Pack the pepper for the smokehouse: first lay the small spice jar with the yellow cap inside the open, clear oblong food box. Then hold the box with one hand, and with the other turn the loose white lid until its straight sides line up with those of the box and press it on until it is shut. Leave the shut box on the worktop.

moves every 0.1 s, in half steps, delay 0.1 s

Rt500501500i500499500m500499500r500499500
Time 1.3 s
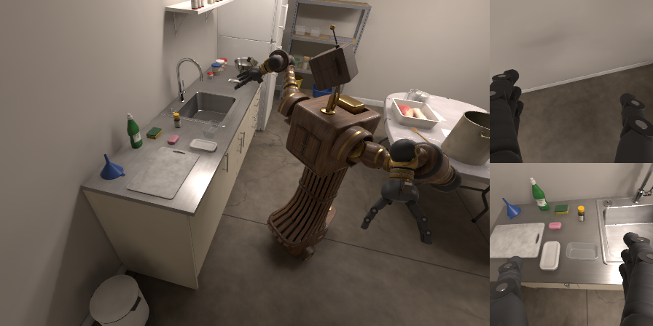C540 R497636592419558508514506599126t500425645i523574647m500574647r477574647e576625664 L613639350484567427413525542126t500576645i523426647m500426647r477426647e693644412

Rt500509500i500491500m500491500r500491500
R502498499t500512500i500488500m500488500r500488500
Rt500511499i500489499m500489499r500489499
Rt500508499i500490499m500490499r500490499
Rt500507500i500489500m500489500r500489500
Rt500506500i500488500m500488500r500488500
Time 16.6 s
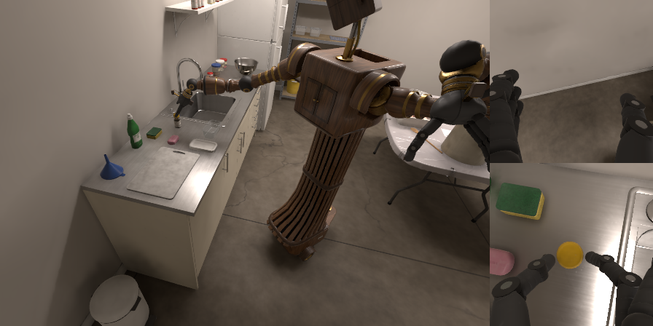C540 R394707617450586498496500600034t500472645i523602630m500524647r477602630e508646613 L613573350484567427413525542126t500576645i523426647m500426647r477426647e693577413

Rt500506498i500498502m500487496r500498502
Rt500513495i500494505m500474490r500494505 L498500501
Rt500514495
Rt500508497i500494505m500487496r500494505
Rt500509498i500494505m500487496r500494505
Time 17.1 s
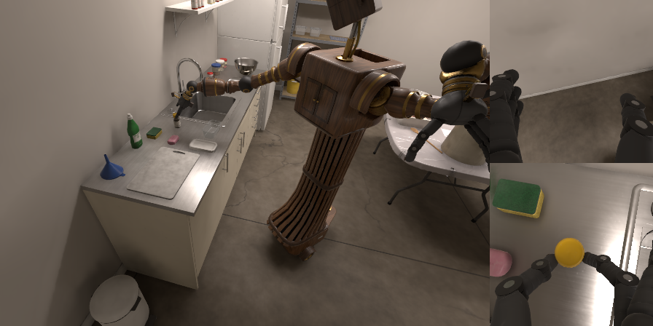C540 R394708617450586498496500600030t500474644i523598633m500521646r477598633e508646612 L613573350484567428413525542126t500576645i523426647m500426647r477426647e693578412

Rt500508498i500493505m500488497r500493505
Ri500493505r500493505
hold
Ri500496503r500496503
hold
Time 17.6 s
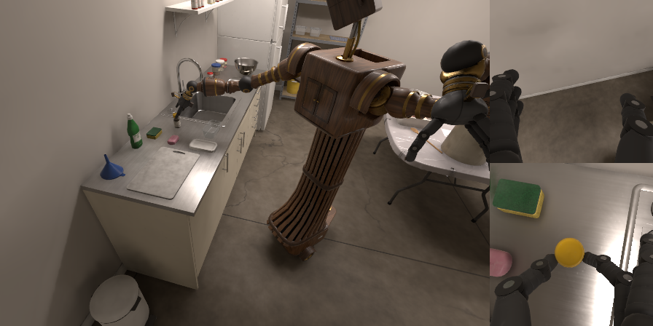C540 R394708617450586498496500600031t500473645i523589640m500522646r477589640e508646612 L613573350484567428413525542126t500576645i523426647m500426647r477426647e693578412

R501502504i500499500r500499500
hold
Rt500509497i500502499m500486495r500502499
Rt500511497m500483494
Rt500514496m500480493
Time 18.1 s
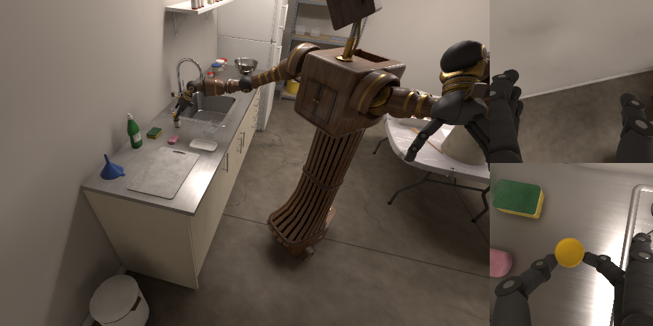C540 R394708617450586498496500600030t500474644i523585643m500521646r477585643e508646612 L613573350484567427413525542126t500576645i523426647m500426647r477426647e694577413

Rt500508498m500488496 L496500499
hold
R498494501
R500480500499502498500t500509498m500486496
R503464503497504499500t500508498m500488496
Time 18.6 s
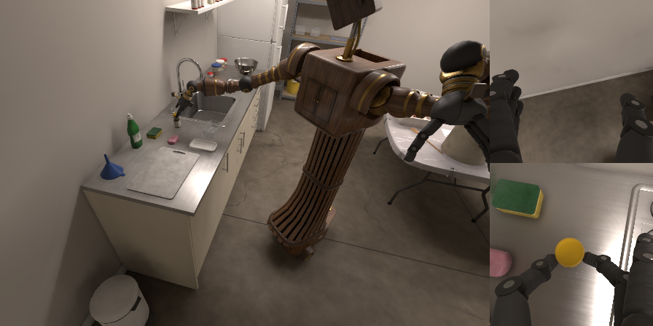C540 R394708617450587498496500600030t500474645i523587641m500522646r477587641e508646613 L613573350484567428413525542126t500576645i523426647m500426647r477426647e694577413

R508452506494510500500 L503498501
R512458505489516499500t500510497m500486496 L504498501
R515470508485522499500t500511497m500485495
R516482512482528497500t500513496m500481494
R518486511480530496500t500515495m500478492
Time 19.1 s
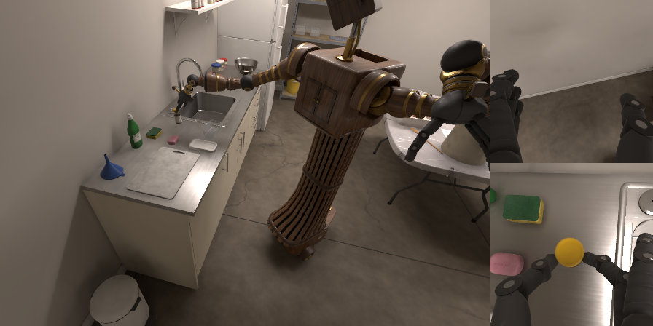C540 R397698619451587497511509599030t500474645i523587641m500521646r477587641e512646620 L613573350484567428413525542126t500576645i523426647m500426647r477426647e693577413

R520486508480530496500t500517494m500475490
R523488507480530496500t500519493m500473488 L503500503
R524488503480530496500t500521492m500470486 L503500501
R523488499481530493500
R523486499481530493500 L501500497
